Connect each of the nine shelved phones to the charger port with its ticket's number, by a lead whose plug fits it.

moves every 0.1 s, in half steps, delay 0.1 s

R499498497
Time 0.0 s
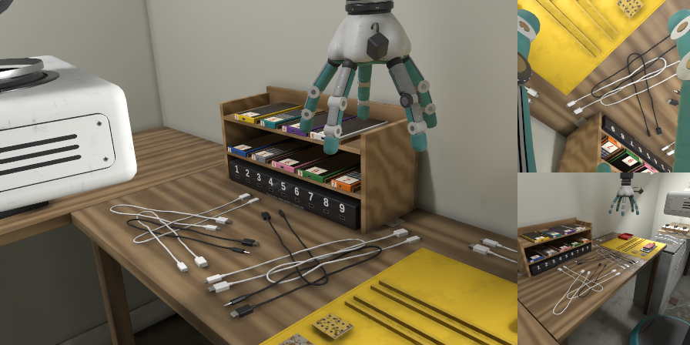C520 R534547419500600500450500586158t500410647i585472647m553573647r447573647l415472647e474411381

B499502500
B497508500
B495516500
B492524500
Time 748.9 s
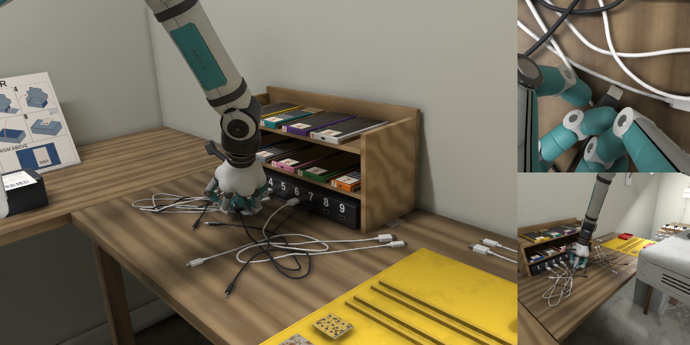C520 R481614505489593536597518483021t500471635i479507591m509510630r514500615l510490616e442470450

Rt500504502
Rt500507499
Rt500507499
Rt500509496
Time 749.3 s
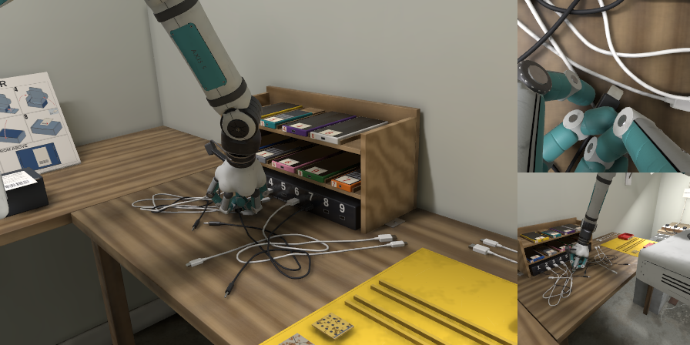C520 R481614505489593536597518483018t500476637i479507591m509510630r513500615l510490616e442470450

Rt500510496
Rt500510495
Rt500510495m496496496
Rm496496496
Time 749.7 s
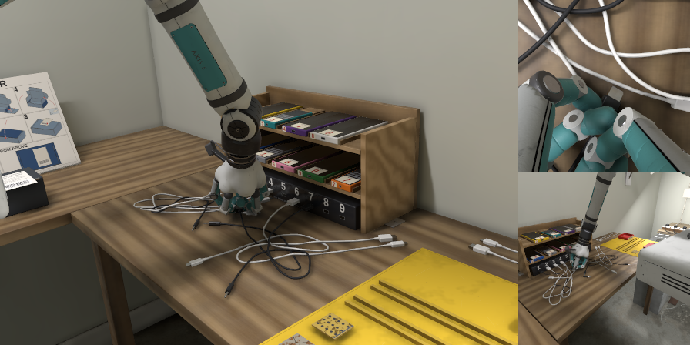C520 R481614505489593536597518483014t500484635i479507591m509511631r513501616l510490616e442470450

Rt500510495
Rm497495496
Rt500509495
Rt500509495
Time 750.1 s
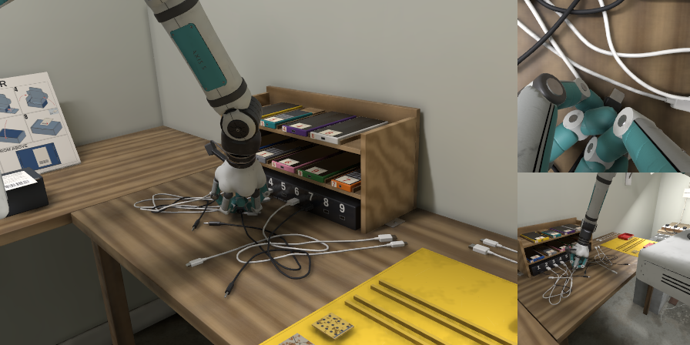C520 R481614505489593536597518483013t500486635i479507591m508514632r513501616l510490616e442470450

Rt500509495
Rt500509495
hold
hold
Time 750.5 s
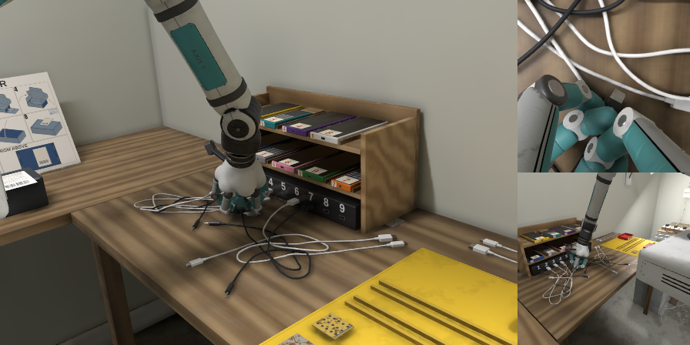C520 R481614505489593536597518483013t500487636i479507591m509514632r513501616l510490616e442470450

hold
R501502498
hold
R501504498
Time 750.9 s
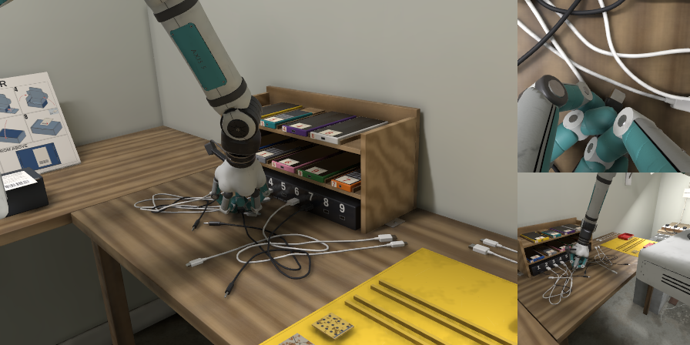C520 R481614505489593536597518483013t500488636i479507591m509515632r513501616l510490616e442470450

hold
R501502498
R501492498
R501482498
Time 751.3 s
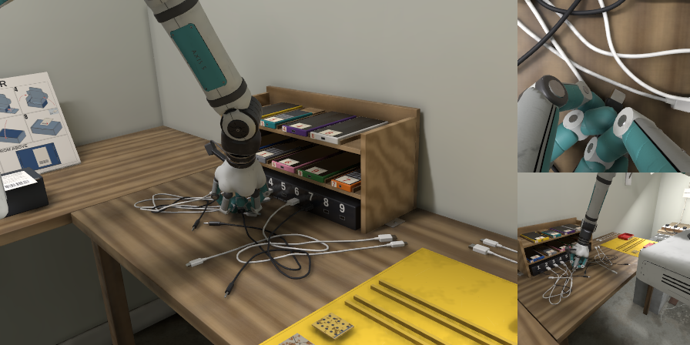C520 R481614505489593536597518483013t500488636i479507591m509515632r513501616l510490616e443470450

R499474497
R497474496
R497484496
hold
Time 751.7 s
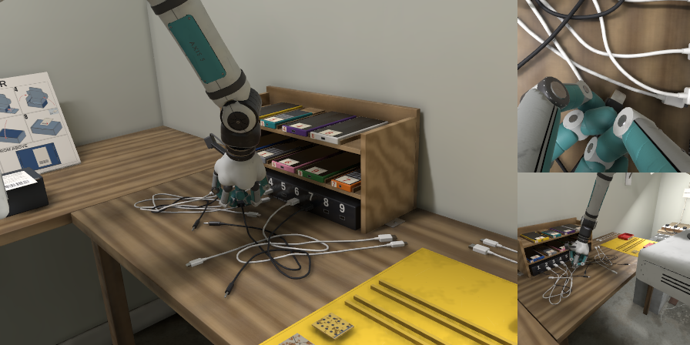C520 R481609505489593536597518483013t500488636i479507591m509515632r513501616l510490616e441466449

R501498498
hold
hold
hold
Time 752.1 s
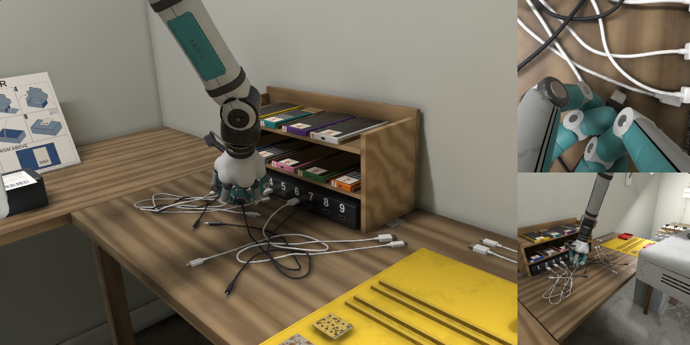C520 R481609505489593536597518483013t500488636i479507591m509515632r513501616l510490616e441466449

hold
hold
R499496497
Re498502499
Re495506497
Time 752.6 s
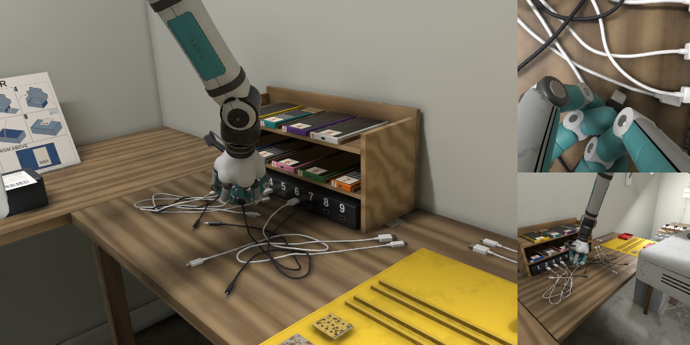C520 R481609505489593536597518483012t500489636i479507591m509516633r513501616l510490616e440466449

Re493508496
Re493508496
Re491508495
Re490510494
